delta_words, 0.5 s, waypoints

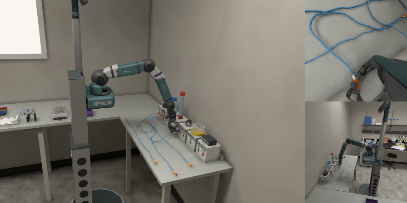R 227 855 1668, 58 71 -40, -38 67 63, 2, tips 21 34 106, 19 57 108, 6 45 62. Camera 897, 1 34 94, 100 -4 0

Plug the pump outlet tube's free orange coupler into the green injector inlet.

R right 8 away 4 tipaway 0 close 2t499515493i503486492m500500501
